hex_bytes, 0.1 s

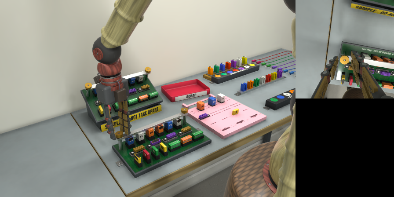R -126 493 735, 1 100 0, 72 -1 69, 38. Base. Camera 589, -3 46 89, 100 6 0

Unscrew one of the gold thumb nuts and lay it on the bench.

800800800802819A1EB58800800800
